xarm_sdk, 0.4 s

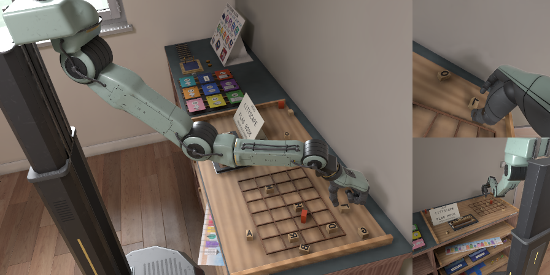R 786 -282 899, 0 0 -100, 99 -15 0, 29, tips 19 22 149, 19 89 150, 8 52 90, -13 48 79. Base. Camera 280 -1024 1802, 9 81 -58, 98 -19 -12
arm.set_servo_cartesian([785.6, -282.0, 898.6, -179.9, 0.1, 81.4])
arm.set_gripper_position(217)
arm.move_thumb(19.5, 22.4, 148.7)
arm.move_index(19.5, 89.4, 149.8)
arm.move_middle(8.4, 52.4, 89.6)
arm.move_ring(-13.0, 48.3, 79.3)
base.move(0.0, 0.0, 0.0)

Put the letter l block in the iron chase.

arm.set_servo_cartesian([785.1, -281.2, 878.3, -180.0, 0.1, 81.9])
arm.set_gripper_position(144)
arm.move_thumb(19.5, 29.5, 148.7)
arm.move_index(20.1, 81.9, 149.8)
arm.move_middle(8.3, 52.5, 89.4)
arm.move_ring(-13.1, 48.8, 78.7)
